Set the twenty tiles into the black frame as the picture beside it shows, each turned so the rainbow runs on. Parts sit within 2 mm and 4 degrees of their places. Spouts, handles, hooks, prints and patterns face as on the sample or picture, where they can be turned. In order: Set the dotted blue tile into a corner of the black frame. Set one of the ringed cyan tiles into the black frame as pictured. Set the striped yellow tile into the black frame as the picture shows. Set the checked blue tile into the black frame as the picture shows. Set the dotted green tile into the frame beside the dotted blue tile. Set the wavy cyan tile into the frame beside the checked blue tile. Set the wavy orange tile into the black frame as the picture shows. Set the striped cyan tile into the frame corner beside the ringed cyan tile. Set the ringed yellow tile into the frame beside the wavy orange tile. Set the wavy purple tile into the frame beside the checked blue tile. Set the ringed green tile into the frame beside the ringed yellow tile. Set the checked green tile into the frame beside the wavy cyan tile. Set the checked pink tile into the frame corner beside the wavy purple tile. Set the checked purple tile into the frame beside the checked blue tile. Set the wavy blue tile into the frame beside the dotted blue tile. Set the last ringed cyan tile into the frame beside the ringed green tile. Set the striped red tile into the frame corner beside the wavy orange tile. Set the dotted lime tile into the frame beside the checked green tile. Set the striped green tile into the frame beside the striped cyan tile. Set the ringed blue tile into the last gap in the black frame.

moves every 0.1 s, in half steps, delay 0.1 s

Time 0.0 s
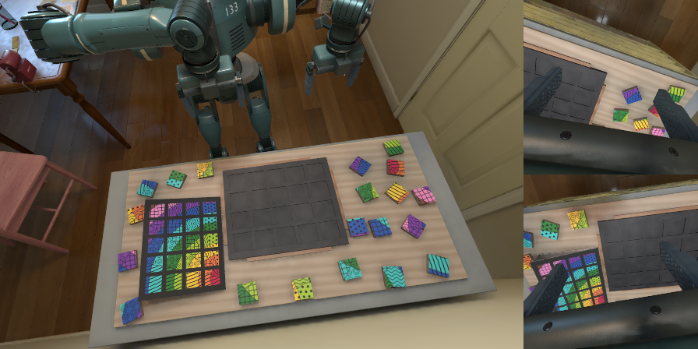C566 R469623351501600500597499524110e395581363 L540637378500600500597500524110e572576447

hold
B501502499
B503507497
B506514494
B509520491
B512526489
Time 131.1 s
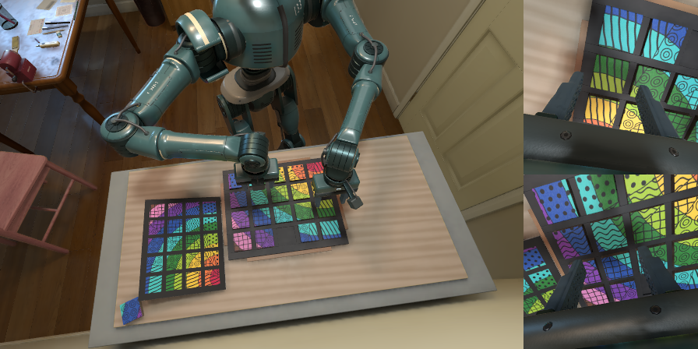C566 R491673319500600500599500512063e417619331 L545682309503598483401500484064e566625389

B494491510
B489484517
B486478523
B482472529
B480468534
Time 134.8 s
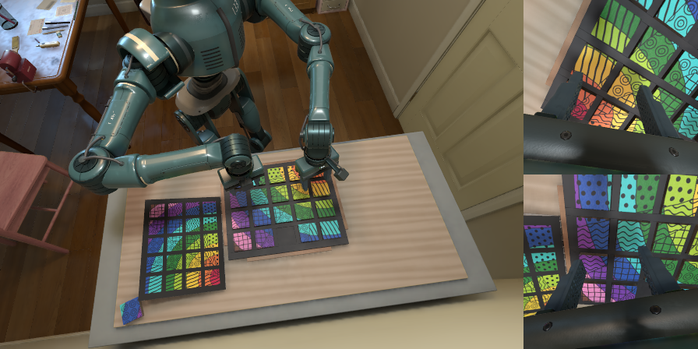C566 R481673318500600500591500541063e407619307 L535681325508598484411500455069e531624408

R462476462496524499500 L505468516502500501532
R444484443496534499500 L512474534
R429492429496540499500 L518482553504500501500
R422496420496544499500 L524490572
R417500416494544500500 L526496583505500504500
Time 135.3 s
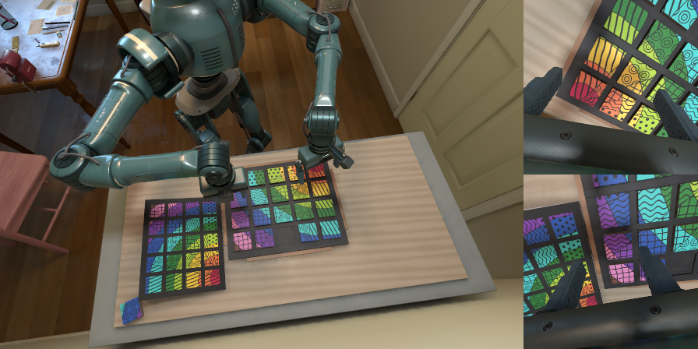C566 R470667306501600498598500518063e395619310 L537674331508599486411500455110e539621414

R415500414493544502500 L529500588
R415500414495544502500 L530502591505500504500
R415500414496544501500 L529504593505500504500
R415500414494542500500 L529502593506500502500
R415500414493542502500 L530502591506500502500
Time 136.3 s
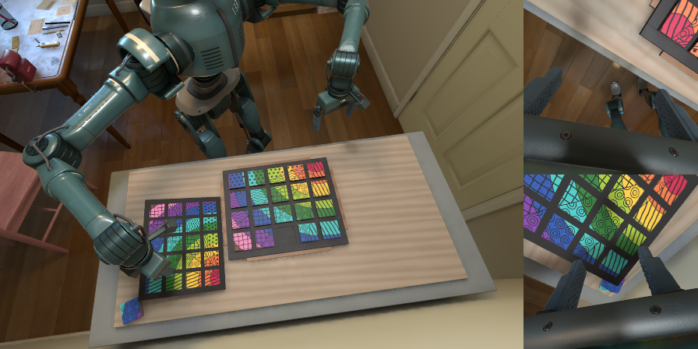C566 R426669261494599491582500442063e376622318 L552673378504600492411500455110e565621455

R417568414496544505500 L531502589506500502500
R421568416496542505500 L530500591506500502500
R432564426494538504500 L530500591506500502500
R443560438494534504500e556506473 L529500588505500504500
R463550460497526503500 L528500586505500504500
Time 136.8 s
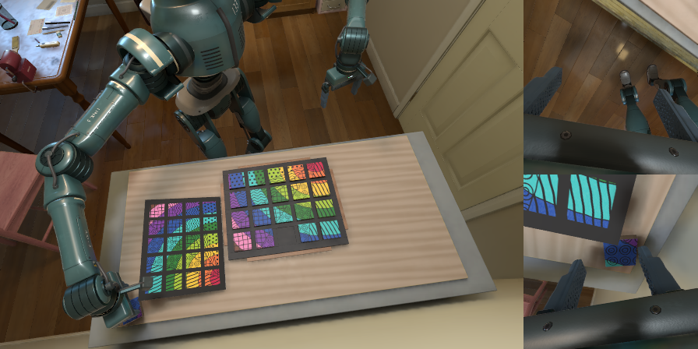C566 R405684240487599492554501416063e384625314 L560673401502600496411500455110e567622477

R481540475497516501500 L527500581
R493532489 L523502567504500501500
R499522496 L517500550504500501500
R503512499 L509500530504500501500
R503506499 L506500515
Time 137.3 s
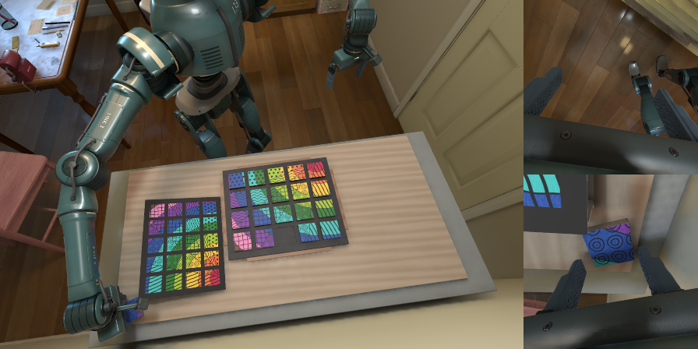C566 R399694234484598493542500409063e393627311 L566673420501600499411500455110e564622495

L502500505
hold
hold
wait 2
R502508501
R501516503
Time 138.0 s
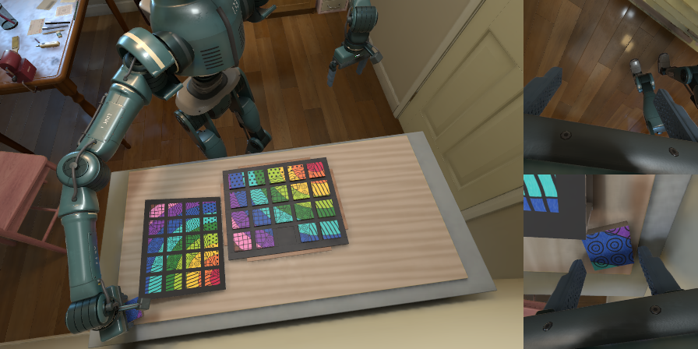C566 R399695234484598493542500409063e393627311 L567673422500600500411500455110e563622497

R501522503
R500522500500500500485
R500514500
hold
hold
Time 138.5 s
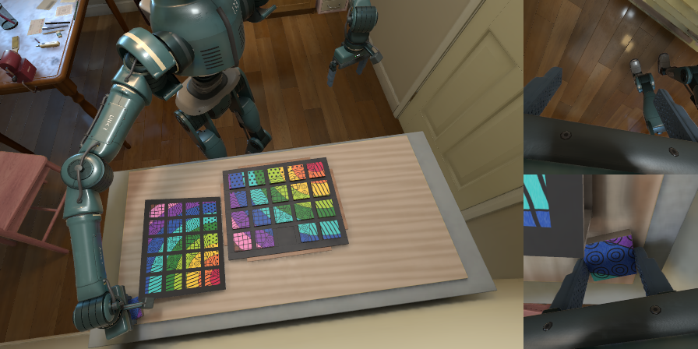C566 R399700234484598493542500409054e394629310 L567673422500600500411500455110e563622497

R500498500
R500490500
R500478500
R500466500
R500460500
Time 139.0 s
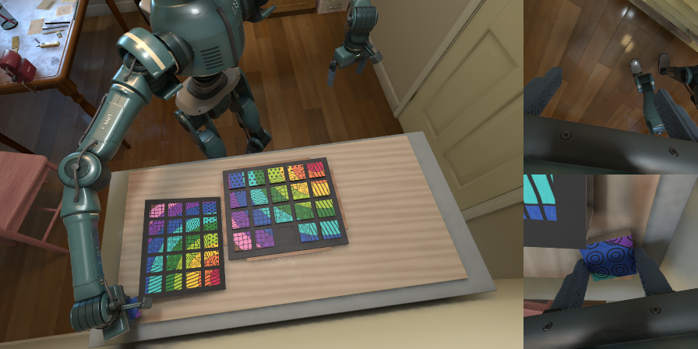C566 R399696234484598493542500409053e393628311 L567673422500600500411500455110e563622497

R500452500
R500446500
R504444501500502500500
R511450504500506500500
R529464514499518502500
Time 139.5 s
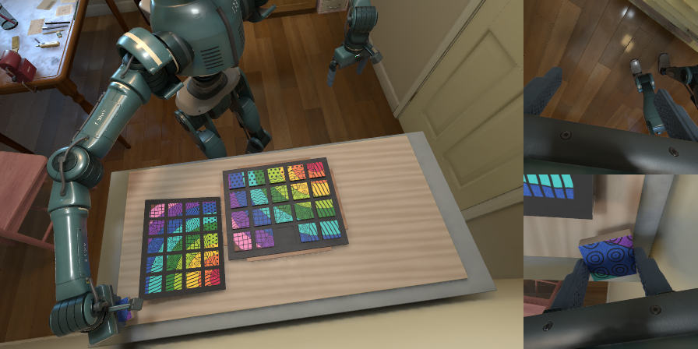C566 R400683234484599493542500409053e390624311 L567673422500600500411500455110e563622497

R549480523499530502500
R574492536500540500500
R594500545500546500500
R607502552500550500500
R613500554500552500500
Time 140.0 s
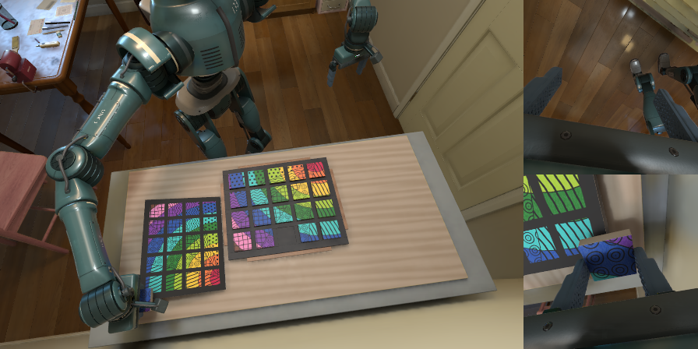C566 R417680243482598497511499401053e391622311 L567673422500600500411500455110e563622497

R613500554500552500500
R615500554500552500500
R613500554500552500500
R615500554501554498500
R615500554501554498500
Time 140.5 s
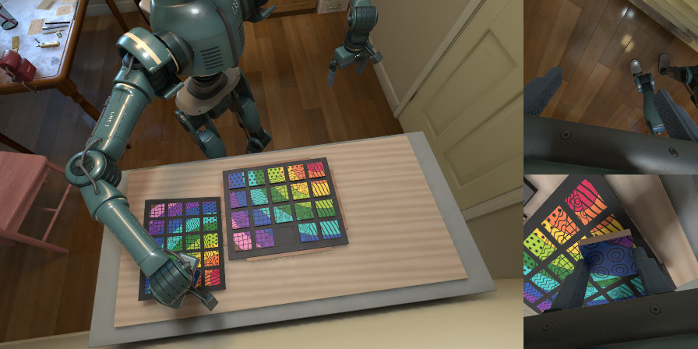C566 R447679257483598506465500406053e402623308 L567673422500600500411500455110e563622497

R613500554500552500500
R613500554500552500500
R615500554498552499500
R613502554498552499500
R613504552498552499500
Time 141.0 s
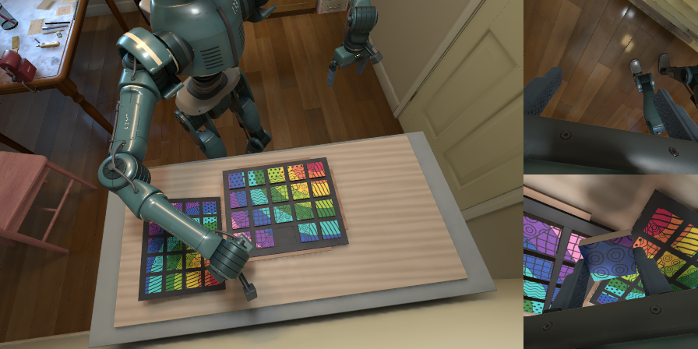C566 R477680271488598513426500432053e419625307 L567673422500600500411500455110e563622497

R613512552500552500500e581486511
R611520553500552500500
R599530545498550499500
R586542540500546500500 L500500500
R562546530501536498500
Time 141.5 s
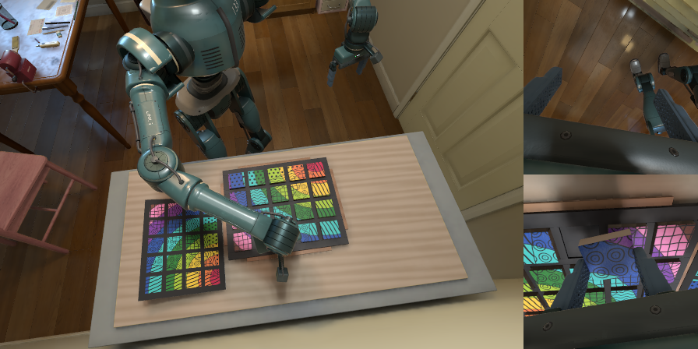C566 R504685284494598517404499472053e440625310 L567673422500600500411500455110e563622497

R540542520499524497500
R518530508498512499500
R508520503
R500512500
R498506499
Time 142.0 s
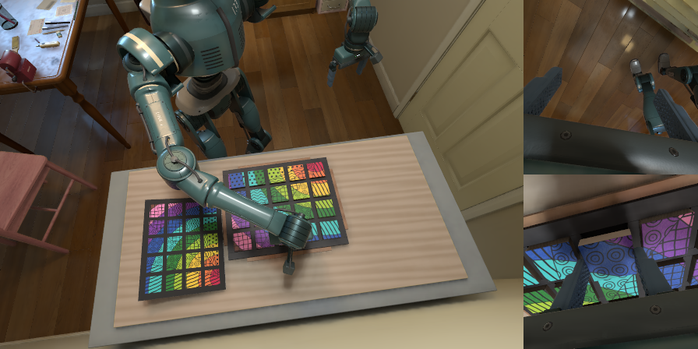C566 R512693288497598517401500487053e447629313 L567673422500600500411500455110e563622497

hold
R500500500
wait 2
R500508500
R501514503
R501516503
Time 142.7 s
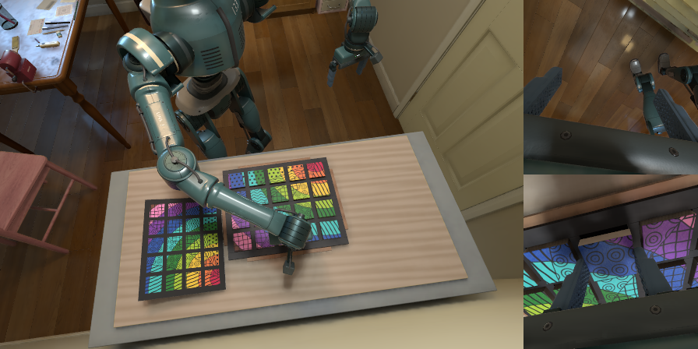C566 R512694288497598517401500487053e447630313 L567673422500600500411500455110e563622497

R502510501
R500510500
R500510500
hold
hold
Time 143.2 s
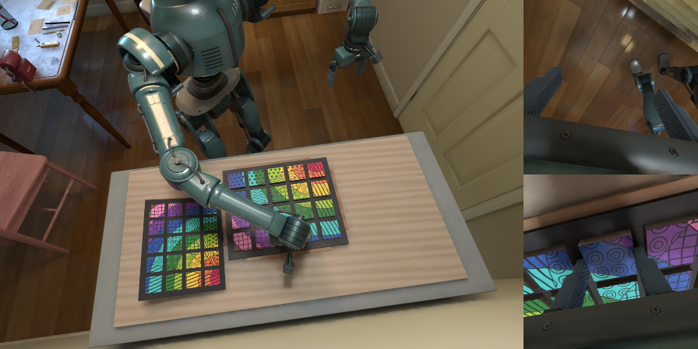C566 R512697288498598517401500487053e448631314 L567673422500600500411500455110e563622497

R500504500499502502510
R500504500499502502503
R500496500
R500484500
R494472498
